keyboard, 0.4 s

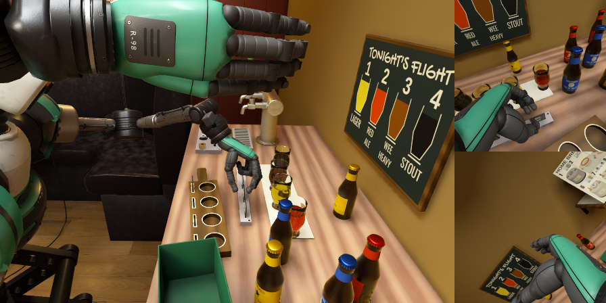R 20 21 327, 56 4 83, 83 6 -56, 96, tips 15 -12 123, 21 106 124, 4 106 125, -13 107 122, -28 104 102. L 50 422 620, 0 91 -41, -100 -1 -1, 20, tips 15 -30 124, 24 -64 125, 7 -64 125, -10 -40 66, -21 -39 59. Base. Camera 509, 1 46 89, 100 -3 0

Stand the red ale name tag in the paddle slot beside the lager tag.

L> d9 f9 s8 k1
